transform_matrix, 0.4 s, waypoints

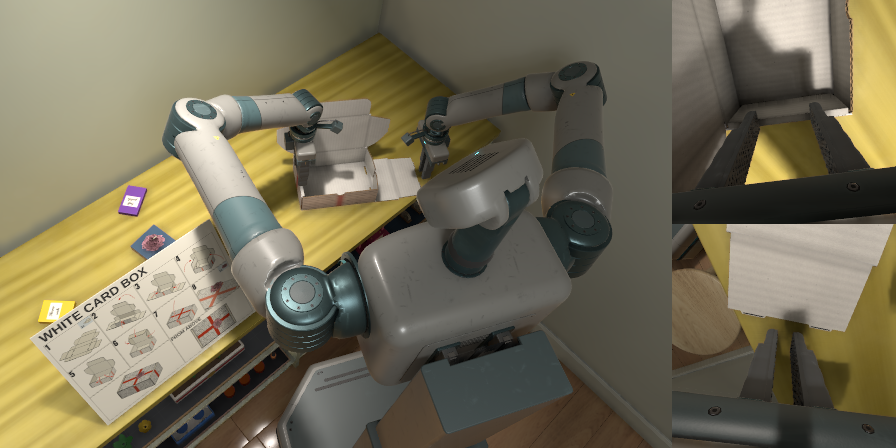R 581 -300 19, -1 -7 -100, 100 -6 -1, 16. L 627 70 82, 0 0 -100, -99 11 0, 58. Base. Camera -229 350 1367, 45 -22 -86, -30 -95 8
right matrix: 0.057 0.998 -0.009 0.581 0.996 -0.057 -0.070 -0.300 -0.071 -0.005 -0.997 0.019; gripper: 0.016
left matrix: -0.107 -0.994 0.000 0.627 -0.994 0.107 0.004 0.070 -0.004 0.000 -1.000 0.082; gripper: 0.058
base: 0.000 0.000 0.000

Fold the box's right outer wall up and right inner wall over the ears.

right matrix: 0.066 0.998 -0.011 0.584 0.995 -0.066 -0.069 -0.286 -0.070 -0.007 -0.998 0.011
left matrix: -0.108 -0.994 -0.002 0.626 -0.994 0.108 0.002 0.071 -0.002 0.002 -1.000 0.066
